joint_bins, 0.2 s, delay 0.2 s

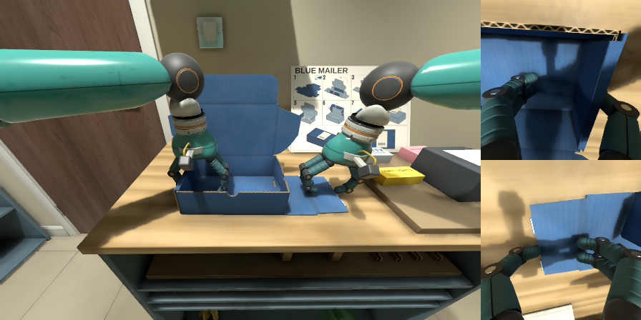R joints 62 54 -63 91 75 -71 -41, 491 -200 12, 7 15 -99, 1 99 15, 50, tips 0 -38 133, 12 29 131, -12 29 131. L joints 66 32 -58 82 63 -89 -33, 495 91 19, 3 -2 -100, 0 100 -2, 74, tips 0 47 146, 12 -43 147, -12 -46 146. Torso joints 480. Base. Head 0 31. Camera 197 0 277, 85 0 -52, 0 -100 0

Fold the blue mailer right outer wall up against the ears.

120 137 138 128 156 145 106 67 128 130 127 128 128 128 128 128 128 128 128 128 128 128 128 128 166 128 128 128 128 128 128 128 128 128 128 128 128 128 128 128
